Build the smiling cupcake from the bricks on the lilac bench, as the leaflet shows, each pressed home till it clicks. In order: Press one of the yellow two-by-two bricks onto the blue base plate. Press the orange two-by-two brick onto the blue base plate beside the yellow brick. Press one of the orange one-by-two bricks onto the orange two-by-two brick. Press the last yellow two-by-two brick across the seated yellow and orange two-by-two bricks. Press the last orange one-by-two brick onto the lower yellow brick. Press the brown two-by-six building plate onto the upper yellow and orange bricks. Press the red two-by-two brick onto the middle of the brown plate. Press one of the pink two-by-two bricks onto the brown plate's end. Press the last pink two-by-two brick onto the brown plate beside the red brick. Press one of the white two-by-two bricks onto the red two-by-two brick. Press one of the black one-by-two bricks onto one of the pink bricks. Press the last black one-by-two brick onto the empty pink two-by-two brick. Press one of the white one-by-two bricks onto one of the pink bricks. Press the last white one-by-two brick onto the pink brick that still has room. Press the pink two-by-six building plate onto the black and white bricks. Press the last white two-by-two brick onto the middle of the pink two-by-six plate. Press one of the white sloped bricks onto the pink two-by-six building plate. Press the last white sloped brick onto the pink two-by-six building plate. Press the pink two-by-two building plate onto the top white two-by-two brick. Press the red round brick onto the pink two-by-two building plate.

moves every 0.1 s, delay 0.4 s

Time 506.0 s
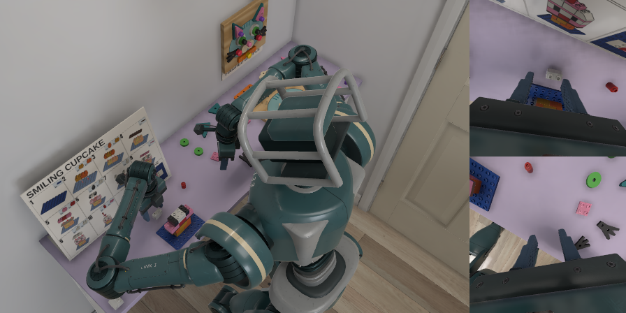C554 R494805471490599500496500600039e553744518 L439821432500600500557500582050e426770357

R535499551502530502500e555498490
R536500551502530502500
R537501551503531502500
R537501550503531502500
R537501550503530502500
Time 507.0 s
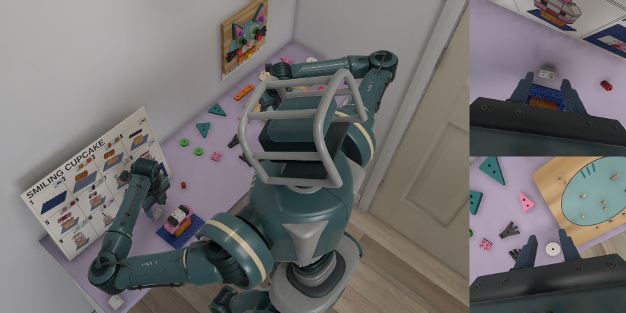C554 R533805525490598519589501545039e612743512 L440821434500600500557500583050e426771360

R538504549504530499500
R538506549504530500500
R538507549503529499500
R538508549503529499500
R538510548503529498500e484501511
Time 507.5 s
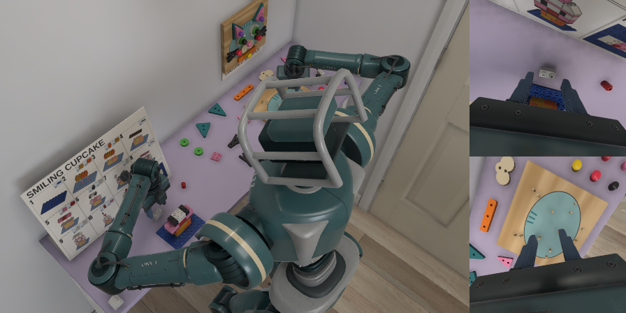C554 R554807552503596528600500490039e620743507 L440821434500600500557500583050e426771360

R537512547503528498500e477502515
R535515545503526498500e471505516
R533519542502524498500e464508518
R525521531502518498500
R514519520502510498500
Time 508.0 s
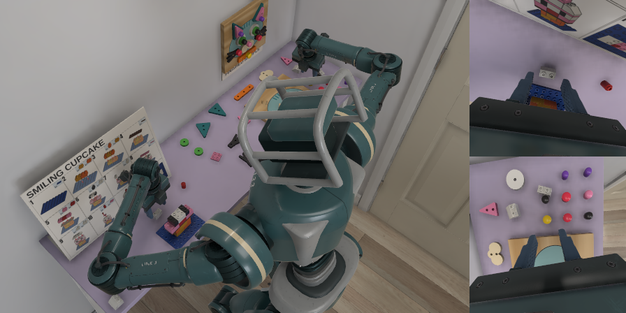C554 R575811579520594526579500439039e615744510 L440821434500600500556500583050e426771360

R505513509501504499500
hold
hold
R500500500
hold
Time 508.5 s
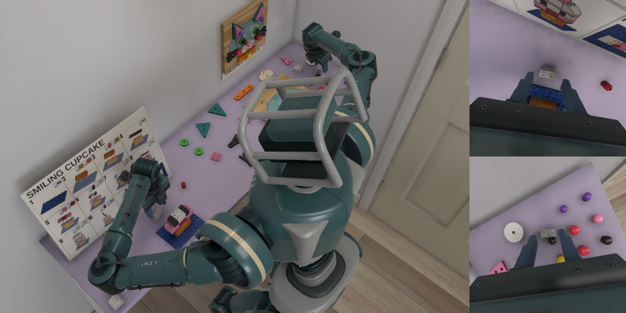C554 R588821595532593520555500416039e599748517 L440821434500600500557500582050e426771360

hold
L500510499
L500519499
L500519499
L500513500500501501460
L500507500500501501460
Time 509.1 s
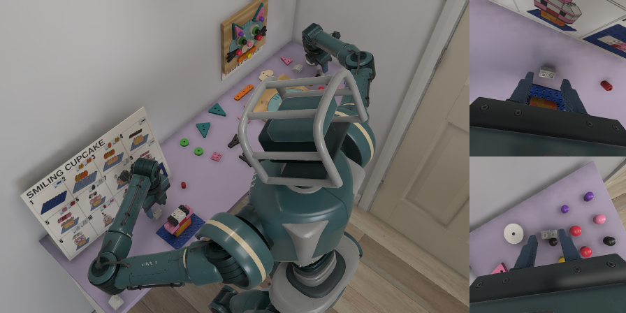C554 R588822596531593521555500416039e598749518 L440821434500600500556500583050e426771360

L500503500500500500460
L500500500500500499465
hold
L500500500
L500498500
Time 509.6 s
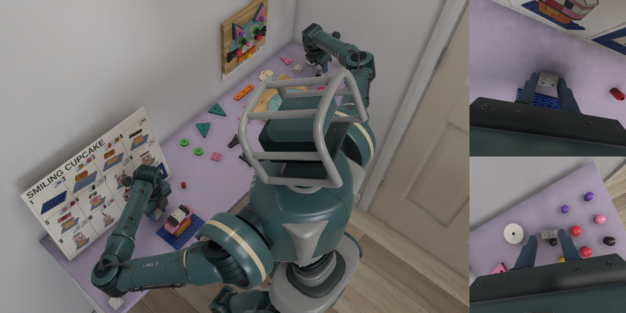C554 R588822596531593521555500417039e598749518 L440829434500600500557501582032e428774360

L501489500
L501477499501503501500
L503461495500512500500
L505450491500522500500
L508451487500532500500
L510459484499539500500
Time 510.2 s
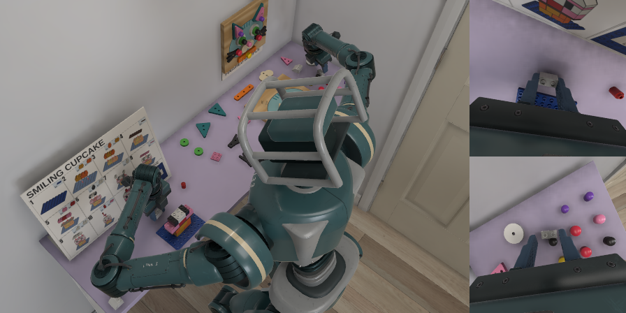C554 R588822596531593521555500417039e598749518 L440827434500600500557500582031e427773360

L511469483499543499500e495481492
L511477482499545499500e496484489
L511486482500546499500e498489487
L511493482500546500500
L511501482500545500500
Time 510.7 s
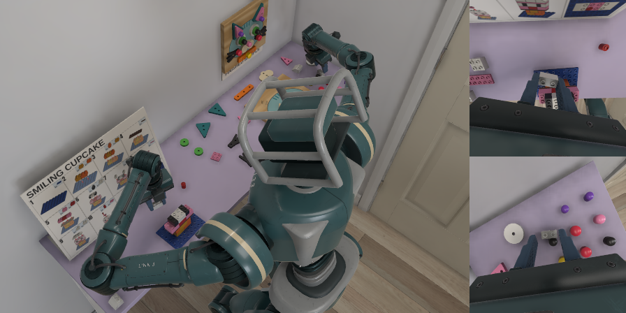C554 R588822596531593521555500417039e598749518 L444804428499600500588500548031e424763357

L511509483500543499500
L508516487499532499500
L505518492500519500500
L503512497500508500500
L501505499
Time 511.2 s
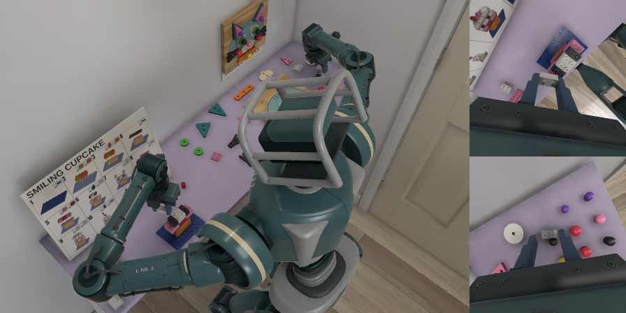C554 R588822596531593521555500417039e598749518 L449797420500600500597501474031e423758350

L500501500500500500500
hold
L500501500
L500506500
L500512500
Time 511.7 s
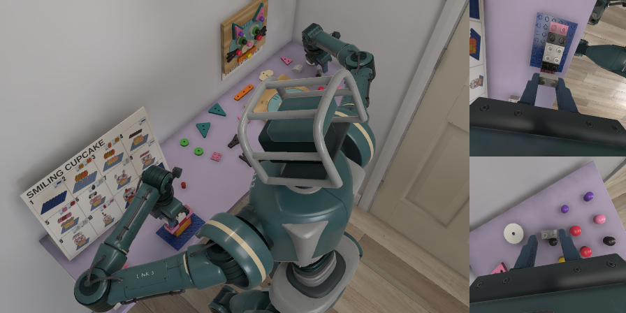C554 R588822596531593521555500417039e598749518 L452804415500600500578500437031e424760346

L500514500
L501513501
L501509501
L500506501
L500506500
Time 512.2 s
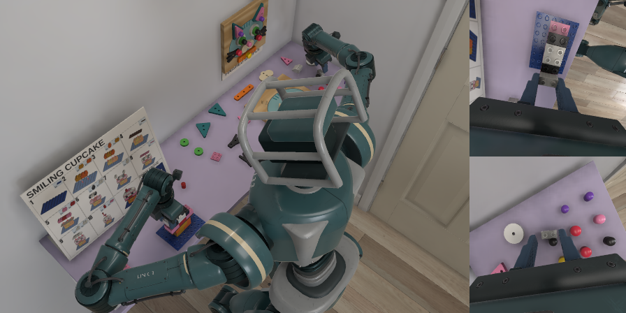C554 R588822596531593521555500417039e598749518 L452807415500600500578500437031e424761345

L500509500
L500508500
L500507499499501499500
hold
L500507500499500499500
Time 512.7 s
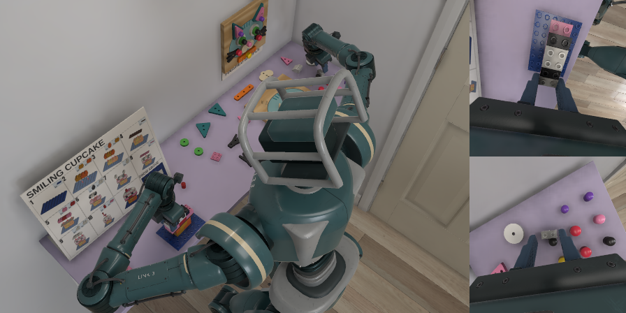C554 R588822595531593521555500417039e598749518 L452811415500600500578500437031e425763345

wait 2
R498505499500505500500 L500504500
R497510498500510500500 L500501500499500499520
R497513499500508500500 L500500500
R499512500
R500511499
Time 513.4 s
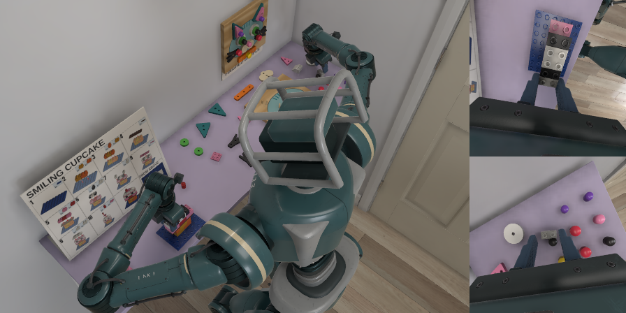C554 R588822595531593521555500417039e598749518 L452811415500600500578500437031e425763345

R500509500
R500506500 L500499500
R500503500500500500461 L499497499
R500501500 L493492494
L484489486
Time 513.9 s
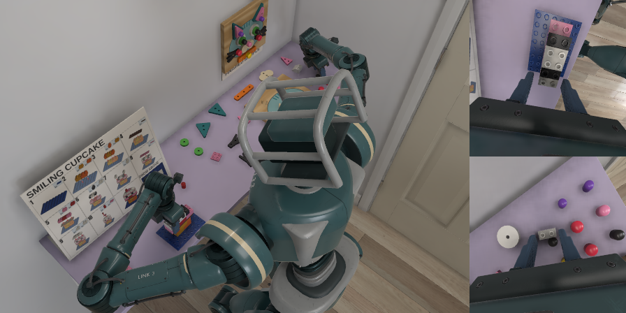C554 R588827595533593518547500412039e594752519 L452811415501600500578499437051e425763345

L470496474
L459506464
L454514460
R500499500 L455519460
R500496500 L455522460
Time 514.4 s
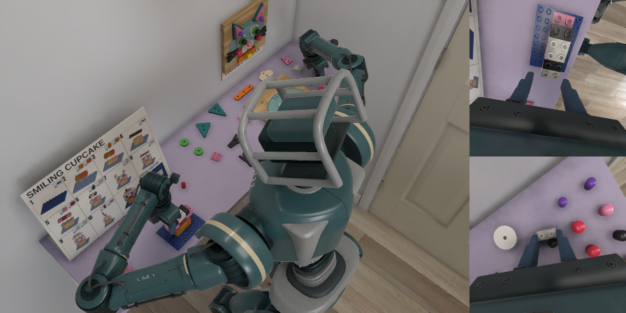C554 R588829595533593518547500411031e593753519 L449808412501600500578499437051e425761341

R500491500 L456522461
R499482499500498500500 L465518469
R497474496500496500500 L476512479501500501500
R490468488500489500500 L488505489
R483464480499482500500
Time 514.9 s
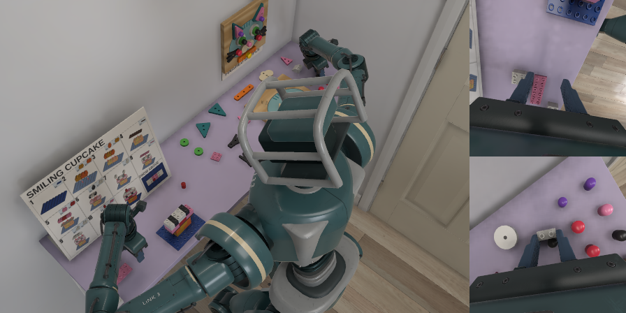C554 R588829595533593518547500412030e593752519 L426816392501600500578499437051e434753317

R476466471499476500500
R470472463500471500500
R465478457500469500500
R463483455499469500500
R461488453499469499500
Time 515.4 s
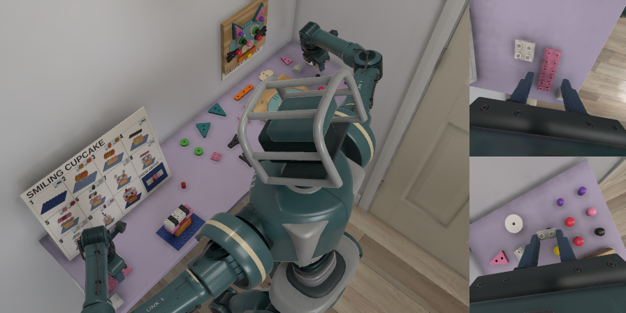C554 R583814590530593523560500420030e605745515 L415821381500600501578500437051e437750311

R461491452500469500500
R461493451499469500500
R460494451499469500500
R460496450499470500500
R460497450499470500500
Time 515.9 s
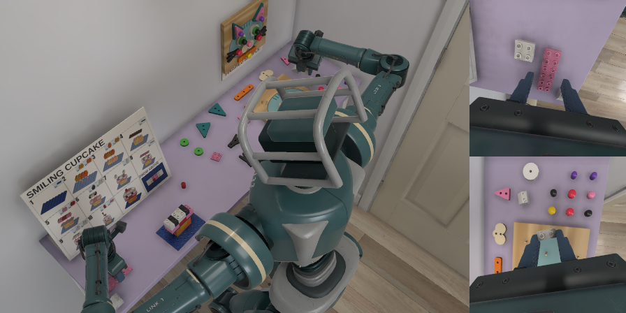C554 R567803570515593535591500459030e620743507 L415821381500600500578500437051e437750311

R459498449499470500500
R459498449499471500500
R460499449500471500500e481497513 Le499500500
R461499449500471500500
R461499449500471500500
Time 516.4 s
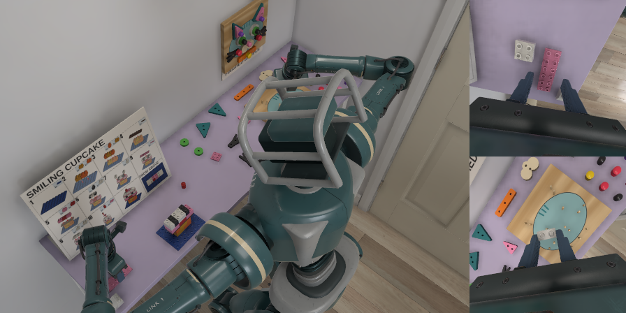C554 R544799541493593537598500519030e622743506 L415821381500600500578500437051e437750311

R461501448499471500500
R461501448499471500500
R462501447499471500500
R462501448500471500500e450499515
R462501448500470500500e446498512
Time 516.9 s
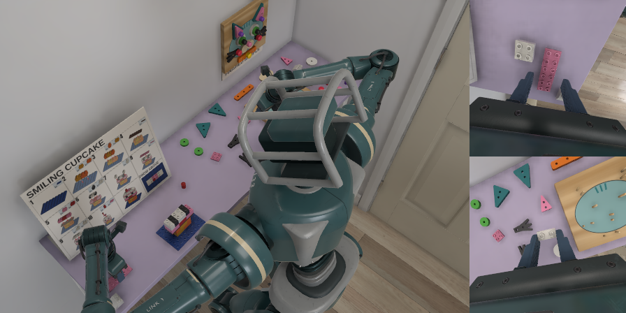C554 R525798516476593530577499563030e610742513 L415821382500600500578500437051e437750311

R462501448499470500500e444499508
R463502447499470501500e444498502
R464503447500470501500
R464503448500470500500 L500500500
R465503448500469500500
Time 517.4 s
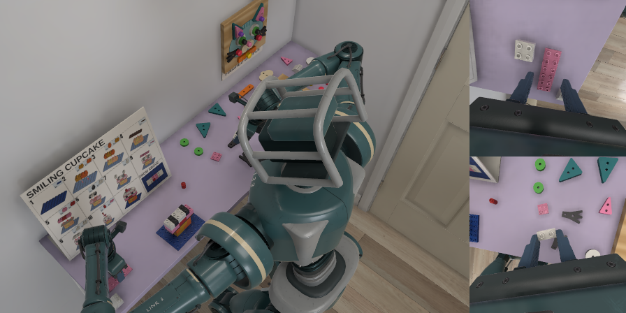C554 R503799485464593511527499596030e584742521 L415821381500600500578500437051e437750311

R465503449499468501500
R466505449499468501500e448504479
R467506450500467500500
R473507459500470500500
R482508472500477501500
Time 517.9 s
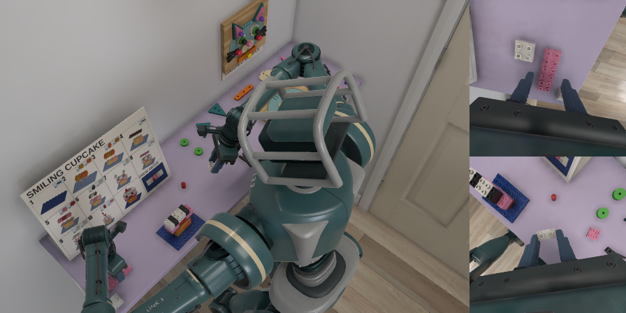C554 R485800460464593492477500597030e552742518 L415821381500600500578500437051e437750311

R490506485499487501500
R496503495500495500500
R499500500500499500500
hold
hold
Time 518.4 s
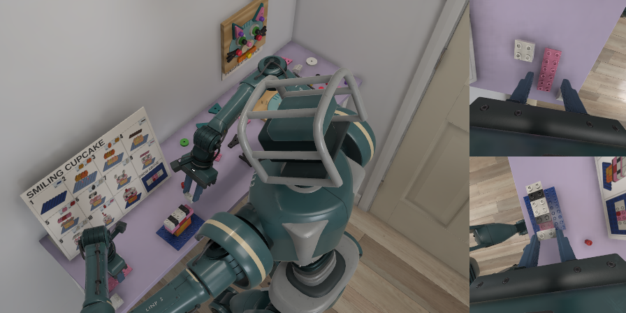C554 R468804433475593472425500566030e529745507 L415822381500600500578500437051e437750311

hold
R500507500
R500514499
R499516498
R498513498
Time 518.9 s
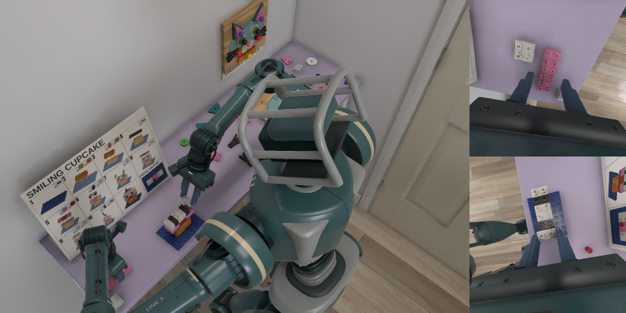C554 R467804432476593471422500563030e528746506 L415821382500600500578500437051e437750311

R499509499
R500506500
R500507501
R500509501
R500508501
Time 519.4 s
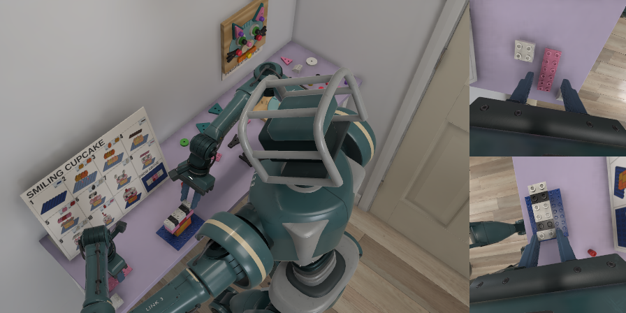C554 R467810432476593471422500563030e527749505 L415821382500600500578500437051e437750311

R500507501501501499500
hold
hold
R500504501 L500512500
R500501501501500499517 L500523501
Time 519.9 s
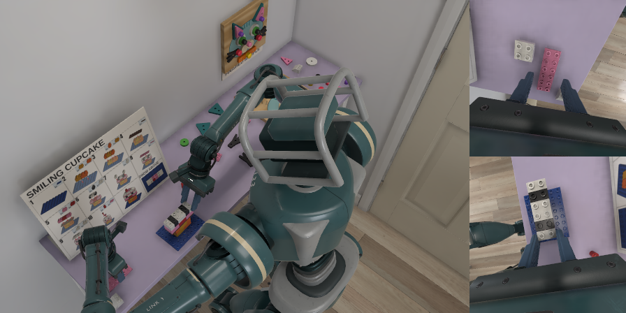C554 R467812431476592470422500563030e528751505 L415821381500600500578500437051e437750311

L500522500
R500500500 L500514500499500500460
L500507500500500500460
L500503500500500500460
R500498500 L500501499500500500460
R501497502 L500500500
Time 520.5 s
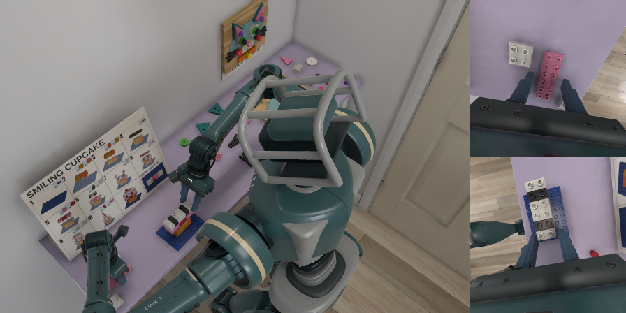C554 R467812432477593471422501563041e527751505 L415828382500600500578500437051e437752313

R506494510501500499500
R512491522502500498500 L500499500
R521491538504499497500 L500498500
R530493551506498496496e537484523 L500496500
R534494557506498495500e544484523 L501488501e500495498
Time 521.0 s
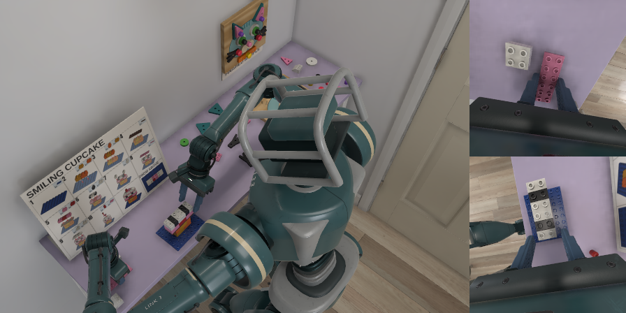C554 R467811432477593471422500563047e527750505 L415830382500600500578500437031e436753313

R534495558506499494500e546488520 L504477503
R534496558507499495500e546489516 L510464511e500493498
R535499558508498494500e546491512 L519457518e496497505
R534498559508498494500 L527457526
R534498559507498494500 L533464532
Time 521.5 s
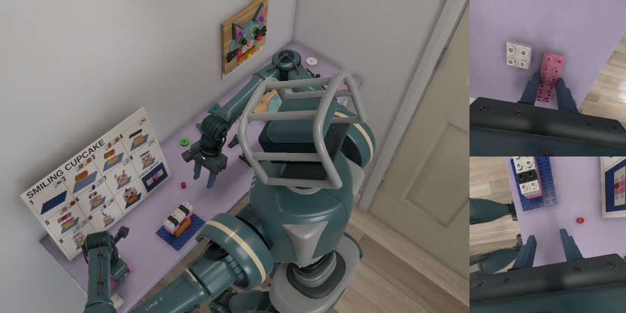C554 R477808450482596477421500562043e543744515 L415829382500600500578500437031e437752312

R534499559507498494500 L539474536
R534500559508499494500 L541481538
R534500559508499495500e536495498 L543488540
R534500559508498495500 L544495541500499500500
R534501559508498495500 L544501541
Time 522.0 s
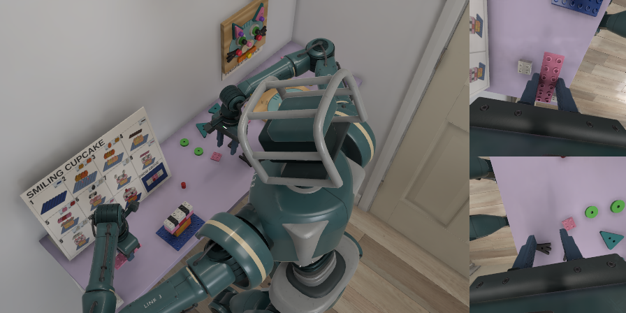C554 R497805484493599490419500559043e568739521 L426807392500600500578500437031e433751317

R534502559508499494500 L541506538e493513557
R534502559508499494500 L531509529
R534502558508498495500 L520509519
R534503558508498495500 L510506509
R533503558508499495500
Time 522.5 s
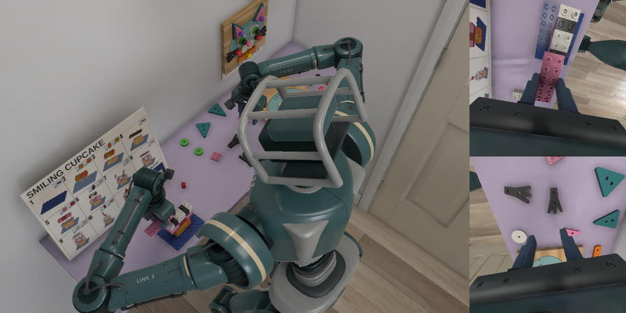C554 R514805513501600502418500557043e588738520 L447802412500600500578500437031e424759344

R533504558508499495500e508500497
R533505558508498495500e506500498
R533506558508498495500e502500499
R533509558508498495500
R532510558508498496500
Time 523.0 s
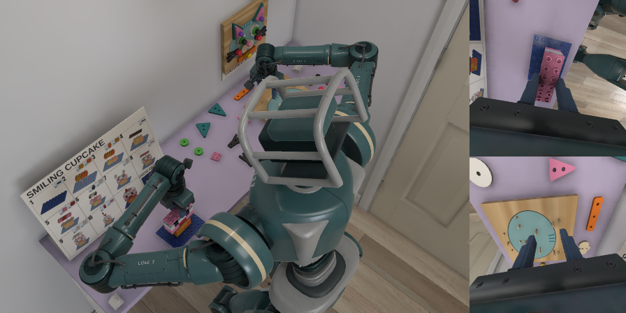C554 R532807545511598516416500554043e598740518 L459805423500600500578500438031e424763358

R531512557507498496500
R530516556507499496500
R528521552507499497500 L500501500
R520523538506499498500
R511521522504499499500
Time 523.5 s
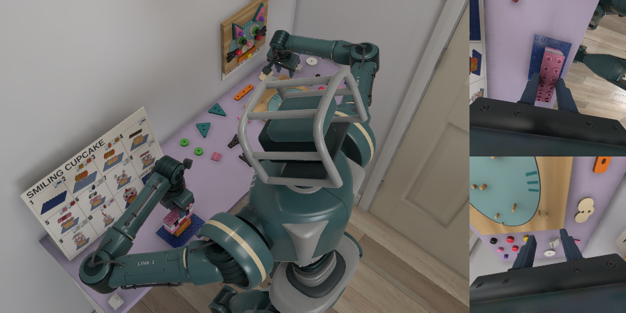C554 R550810576519594530414501552043e599741518 L459805423500600500578500438031e424763358

R502513510
R499505503
hold
hold
R500500500 L500503500
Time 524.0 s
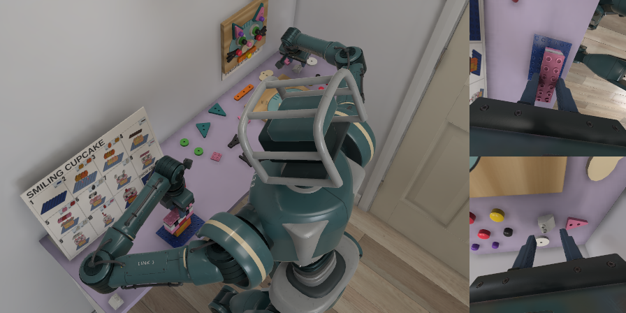C554 R565820601524589540414500550043e590747520 L459805423500600500578500438031e424763358

L500505500
L500505500
L500505500
L500509500
L500514500499500500500
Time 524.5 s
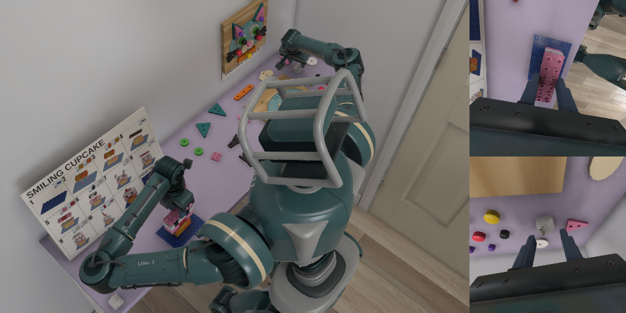C554 R565822603523588541413500550043e589748520 L459806423500600500578500438031e424763358

L500515499
hold
hold
hold
L500505499
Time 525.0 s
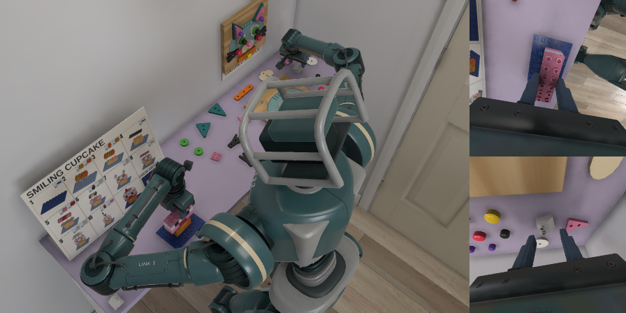C554 R565822602523588541413499550043e589747520 L459807423500600500578500438031e424764358

L500499500
L500497500
L501497501500500500500
L501499501
L500501501
L500502500
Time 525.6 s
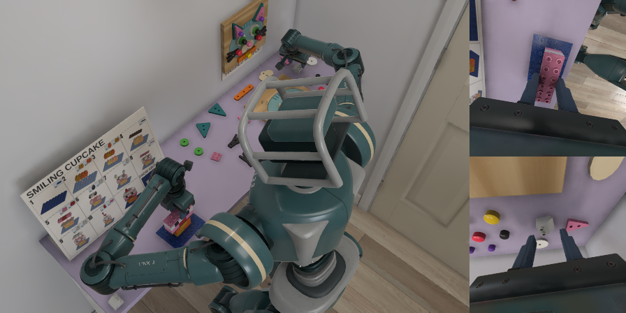C554 R565823603523588541413500550043e589748520 L459807423500600500578500438031e424764358

L500504500
L500508500
L500513500
L500514499499500499500
hold
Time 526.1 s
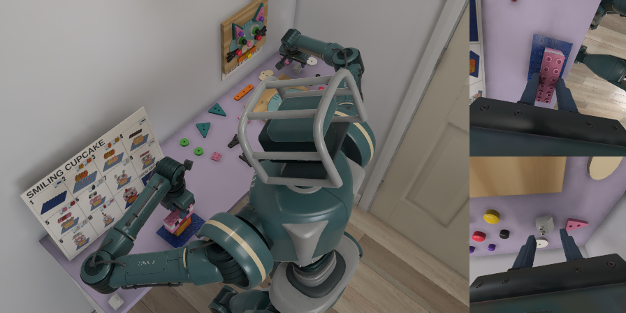C554 R565822603523588541413500550043e589748520 L459807423500600500578500438031e424764358

hold
hold
L500506500
L500501499499500500519
L500500499
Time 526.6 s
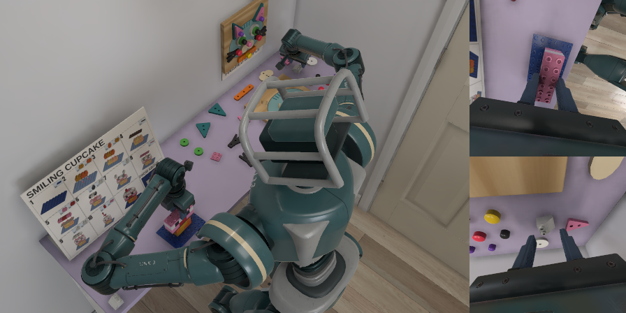C554 R565822602523588541413500550043e589748520 L459808423500600500578500438031e424764358

hold
hold
L499498500
L497489499
L491480496
L475479487
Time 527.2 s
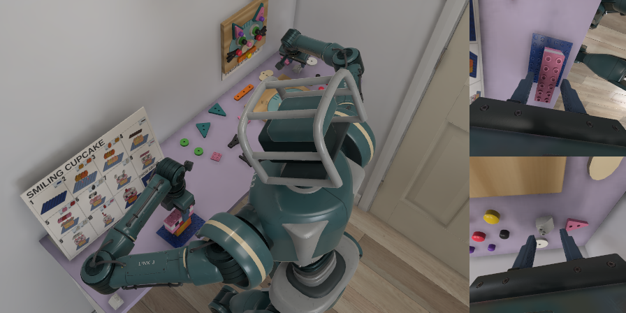C554 R565822603523588541413500550043e589748520 L459808423500600499578499438050e424765358

L457485477500501500500
L449500472
L448514471501501500500
L449524472
L450529473500501500500
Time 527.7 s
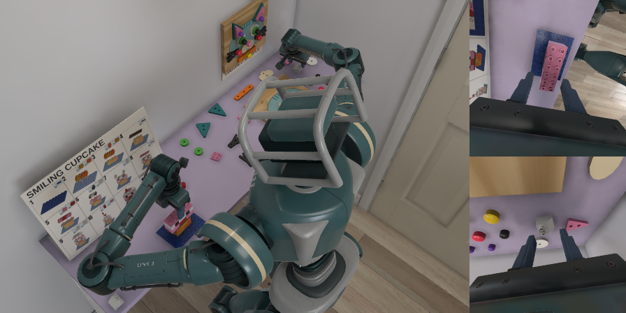C554 R565822603523588541413500550043e589748520 L454801421500600499578499437050e423761354

L451532474
L454532476500501501500
L465527481
L478520488
L490511494
